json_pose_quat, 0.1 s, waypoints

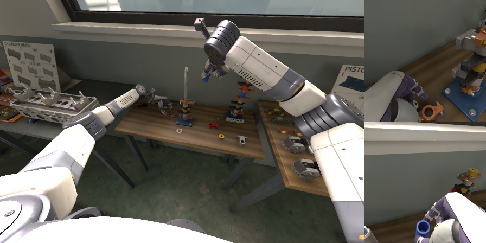R 664 21 333, 30 40 -87, 81 -59 0, 10, tips 15 30 124, 15 66 125, 7 45 63, -10 43 56, -22 42 51. L 706 236 47, -18 -47 -87, -94 35 0, 24, tips 15 -19 124, 15 -75 125, 6 -43 74, -10 -40 66, -21 -39 60. Base. Head 12 46. Camera 129 17 581, 68 15 -72, 21 -98 0
{"right": {"position": [0.664, 0.021, 0.333], "rotation": [0.117, -0.862, -0.436, -0.231], "gripper": 0.010, "thumb": [0.015, 0.030, 0.124], "index": [0.015, 0.066, 0.125], "middle": [0.007, 0.045, 0.063], "ring": [-0.010, 0.043, 0.056], "little": [-0.022, 0.042, 0.051]}, "left": {"position": [0.706, 0.236, 0.047], "rotation": [0.214, 0.549, -0.795, 0.146], "gripper": 0.024, "thumb": [0.015, -0.019, 0.124], "index": [0.015, -0.075, 0.125], "middle": [0.006, -0.043, 0.074], "ring": [-0.010, -0.040, 0.066], "little": [-0.021, -0.039, 0.060]}, "base": [0.000, 0.000, 0.000], "head": [0.213, 0.803]}

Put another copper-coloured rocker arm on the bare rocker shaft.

{"right": {"position": [0.665, 0.063, 0.371], "rotation": [0.116, -0.862, -0.436, -0.232], "gripper": 0.000, "thumb": [0.016, 0.041, 0.121], "index": [0.017, 0.055, 0.122], "middle": [0.007, 0.045, 0.064], "ring": [-0.010, 0.044, 0.056]}, "left": {"position": [0.706, 0.236, 0.048], "rotation": [0.213, 0.553, -0.792, 0.149], "gripper": 0.025, "thumb": [0.014, -0.019, 0.124], "index": [0.015, -0.074, 0.125], "middle": [0.006, -0.043, 0.075], "little": [-0.021, -0.039, 0.059]}, "head": [0.215, 0.803]}
